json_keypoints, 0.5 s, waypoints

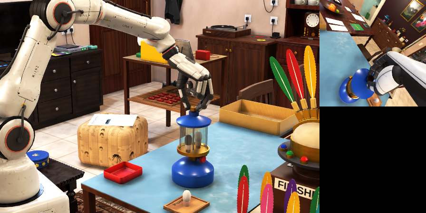R 725 4 1068, -2 -1 -100, 67 -74 -1, 17, tips 21 46 176, 34 84 178, 8 84 177, -14 58 86, -30 58 78. Camera -313 -1223 1549, 56 78 -29, 81 -59 0
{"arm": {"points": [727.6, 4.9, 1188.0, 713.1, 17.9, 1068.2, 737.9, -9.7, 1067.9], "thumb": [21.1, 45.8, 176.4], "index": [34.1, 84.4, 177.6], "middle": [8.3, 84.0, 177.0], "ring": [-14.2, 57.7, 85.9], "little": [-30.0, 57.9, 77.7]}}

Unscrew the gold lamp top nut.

{"arm": {"points": [727.1, 3.2, 1188.7, 715.4, 5.1, 1068.7, 737.4, 1.0, 1068.6], "thumb": [23.3, 68.7, 169.0], "index": [32.0, 74.0, 174.0], "middle": [8.3, 74.9, 174.0], "ring": [-14.1, 59.1, 80.3], "little": [-30.7, 59.7, 72.5]}}
